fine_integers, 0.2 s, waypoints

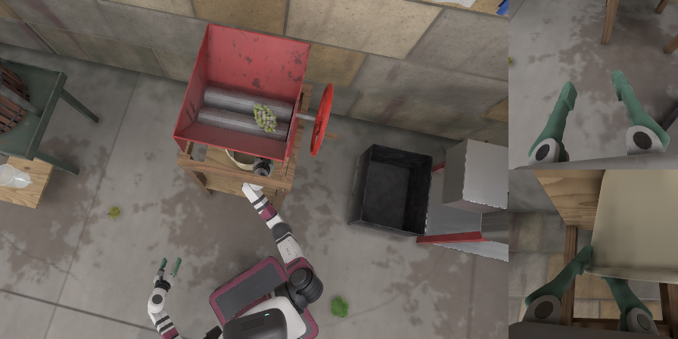R 612 -400 429, 51 -54 -67, 82 55 17, 2. L 439 244 288, 61 -51 -60, -46 -85 25, 60. Camera 268 -126 1916, 21 -12 -97, -53 -85 -1
61225,-39991,42898,11649,20152,-2967,193,43947,24389,28757,24325,-4577,10822,6003

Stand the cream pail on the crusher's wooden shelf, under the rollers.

61233,-39987,42885,11648,20154,-2968,4193,43951,24391,28770,24321,-4576,10827,6003
